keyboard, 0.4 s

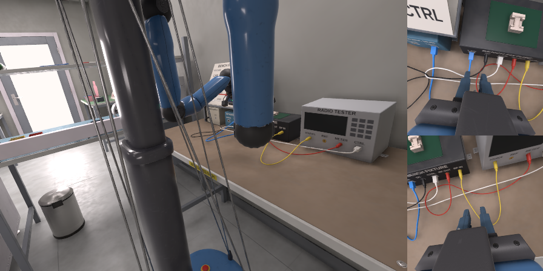R 241 240 816, 34 91 23, 57 -1 -82, 24. L 179 270 1042, 33 91 23, 57 0 -82, 24. Base. Camera 403, -4 33 94, 99 11 0

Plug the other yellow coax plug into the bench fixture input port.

esc
